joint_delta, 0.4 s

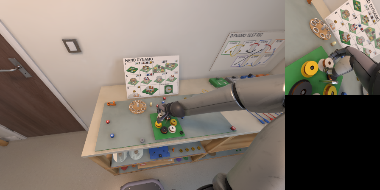R joints 157 29 4 131 49 18 -78, 449 -168 54, 0 0 -100, 99 15 0, 28, tips 13 17 105, 21 58 106, 5 58 105, -9 36 47. Torso joints 667. Base. Camera 132 -12 544, 72 -9 -69, -13 -99 0

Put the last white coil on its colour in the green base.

R477520510496477520507485t501509499i499494499m500497499r500500500 B500500500
